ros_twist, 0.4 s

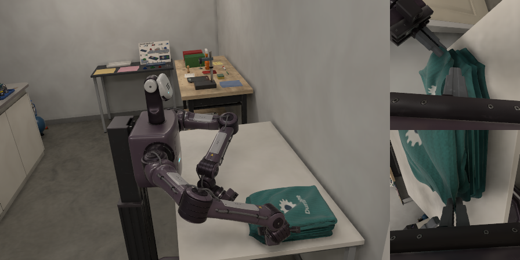R 489 -232 90, -12 78 -62, 9 -61 -79, 4. L 409 -172 108, 74 -38 -56, -50 26 -83, 0. Base. Camera 327 -1321 1048, -8 91 -41, 100 5 -7

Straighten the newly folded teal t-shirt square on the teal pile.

right_twist: {linear: {x: 0.000, y: -0.001, z: 0.001}, angular: {x: 0.01, y: 0.00, z: 0.00}}
right_gripper: {position: 0.019}
left_twist: {linear: {x: 0.000, y: 0.000, z: 0.000}, angular: {x: 0.00, y: 0.00, z: 0.00}}
left_gripper: {position: 0.000}
cmd_vel: {linear: {x: 0.000, y: 0.000}, angular: {z: 0.000}}
